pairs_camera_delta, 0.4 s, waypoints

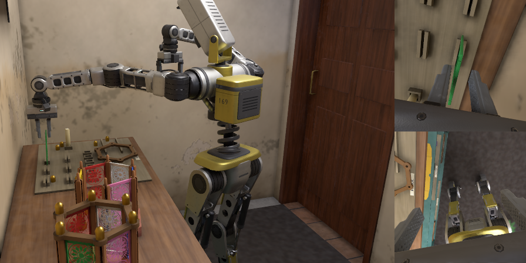R -126 -245 1776, -3 95 30, 72 -19 67, 110. L -624 12 1571, -3 95 30, -94 7 -33, 26. Base. Camera 633, 3 -95 -30

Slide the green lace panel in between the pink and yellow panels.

R: position x=+0 y=+0 z=+0 | L: position x=-1 y=+15 z=+4 rotation rx=+0.0 ry=-0.4 rz=-0.2 | base forward=+0 left=+0 turn_left=+0.0
